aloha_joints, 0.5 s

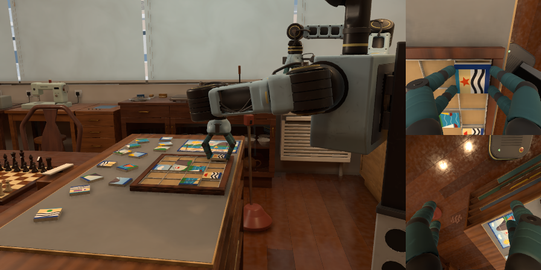R joints -5 120 14 100 -59 92 106, 412 -412 265, 0 0 -100, 0 100 0, 112, tips 19 -66 131, 19 66 131, -19 66 131, -19 -66 131. L joints 81 10 -87 74 -99 89 -86, 500 -7 46, -1 0 -100, -87 -50 0, 50, tips 19 32 131, 19 -35 131, -19 -34 131, -19 32 131. Torso joints 702. Base. Camera -234 952 397, 63 -74 -22, -77 -64 -2
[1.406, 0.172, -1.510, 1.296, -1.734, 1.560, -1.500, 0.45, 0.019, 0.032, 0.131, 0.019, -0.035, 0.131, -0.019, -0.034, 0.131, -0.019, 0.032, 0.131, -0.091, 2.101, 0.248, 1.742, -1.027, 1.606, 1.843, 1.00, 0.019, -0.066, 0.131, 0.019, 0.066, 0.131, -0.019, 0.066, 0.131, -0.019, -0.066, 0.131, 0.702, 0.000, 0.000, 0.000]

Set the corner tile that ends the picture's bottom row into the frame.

[1.400, 0.170, -1.515, 1.293, -1.739, 1.552, -1.503, 0.34, 0.019, 0.033, 0.130, 0.019, -0.036, 0.131, -0.019, -0.036, 0.131, -0.019, 0.033, 0.131, -0.091, 2.101, 0.249, 1.741, -1.027, 1.606, 1.843, 1.00, 0.019, -0.066, 0.131, 0.019, 0.066, 0.131, -0.019, 0.066, 0.131, -0.019, -0.066, 0.131, 0.702, 0.000, 0.000, 0.000]
